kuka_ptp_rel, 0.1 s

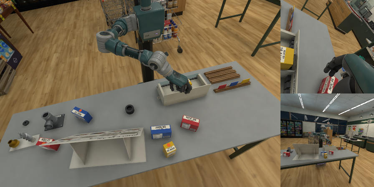R joints 103 28 -104 79 108 -42 -15, 656 20 1008, 11 5 -99, 51 85 10, 56, tips 15 11 124, 24 82 125, 6 83 125, -10 41 66, -21 40 59. Torso joints 656. Base. Camera 1091 -235 1603, -63 5 -78, 22 97 -11

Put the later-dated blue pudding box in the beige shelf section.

PTP_REL {A1 0.64, A2 0.65, A3 -1.87, A4 -0.27, A5 -2.99, A6 2.34, A7 7.46}
GRIP(56.6)
SET_little({little_x -0.4, little_y -1.1, little_z 0.8})
